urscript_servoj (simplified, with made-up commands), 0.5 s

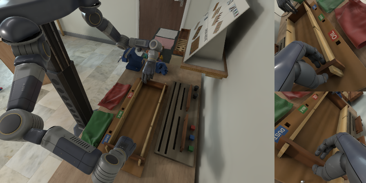R joints 54 71 -87 48 114 -85 -101, 513 -333 80, -1 5 -100, 0 100 5, 20, tips 15 29 124, 23 64 125, 6 64 125, -10 40 65, -21 39 59. L joints 51 43 -64 82 77 -90 -72, 456 164 77, -1 -5 -100, 0 100 -5, 20, tips 15 -29 125, 23 -64 125, 6 -64 125, -10 -40 65, -21 -39 59. Torso joints 691. Base. Camera 642 -518 720, -23 64 -74, 94 35 1
right: servoj([0.9418, 1.2387, -1.5260, 0.8408, 1.9854, -1.4842, -1.7544])
right: rq_move(202)
right: set_thumb([0.015, 0.029, 0.124])
right: set_index([0.023, 0.064, 0.125])
right: set_middle([0.006, 0.064, 0.125])
right: set_ring([-0.010, 0.040, 0.065])
right: set_little([-0.021, 0.039, 0.059])
left: servoj([0.8867, 0.7455, -1.1214, 1.4379, 1.3411, -1.5646, -1.2495])
left: rq_move(202)
left: set_thumb([0.015, -0.029, 0.125])
left: set_index([0.023, -0.064, 0.125])
left: set_middle([0.006, -0.064, 0.125])
left: set_ring([-0.010, -0.040, 0.065])
left: set_little([-0.021, -0.039, 0.059])
set_torso([0.691])
set_base([0.000, 0.000, 0.0000])

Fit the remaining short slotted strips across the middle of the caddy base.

right: servoj([0.9652, 1.2613, -1.5015, 0.8949, 1.9867, -1.4828, -1.6955])
right: set_thumb([0.016, 0.029, 0.124])
right: set_little([-0.021, 0.039, 0.060])
left: servoj([0.8827, 0.7668, -1.0913, 1.4828, 1.3498, -1.5789, -1.1779])
left: rq_move(204)
left: set_thumb([0.015, -0.030, 0.125])
left: set_index([0.023, -0.063, 0.125])
left: set_middle([0.005, -0.064, 0.125])
left: set_ring([-0.010, -0.040, 0.066])
set_base([0.000, 0.000, 0.0002])
